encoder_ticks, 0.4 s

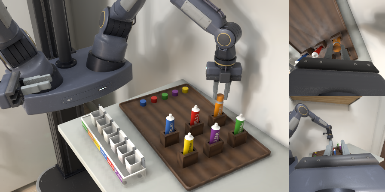R joints 1 28 -44 118 83 107 27, 418 -213 318, 42 90 15, 91 -42 0, 26. L joints -15 47 -46 78 15 59 -64, 544 331 137, 0 0 -100, 63 78 0, 25. Torso joints 580. Base. Camera 1215 -418 782, -70 45 -55, 55 83 -2
2063,2367,1552,3388,2997,3269,2360,26,1872,2583,1524,2935,2217,2723,1325,25,580,0,0,2048

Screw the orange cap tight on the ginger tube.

2063,2367,1552,3388,2997,3269,2361,26,1897,2567,1576,2934,2166,2717,1098,21,580,0,0,2048
